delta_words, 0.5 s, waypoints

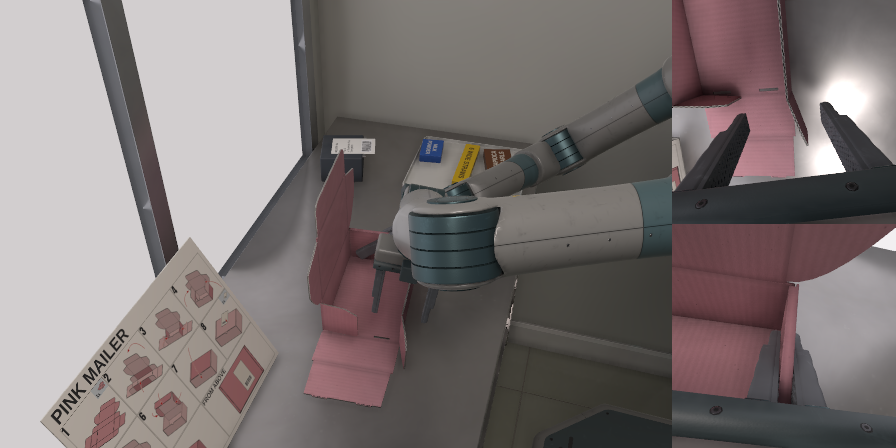R 24 1027 1226, -75 63 19, 24 0 97, 9. L 86 941 946, -12 99 10, 97 14 -18, 83. Base. Camera 1051, -2 61 79, 100 4 0

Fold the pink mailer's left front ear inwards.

R left 2 down 4 away 1 tipaway 1 tipleft 3 close 9 L right 48 down 65 near 52 tipaway 6 cw 5 tipright 6 close 83 B500500500
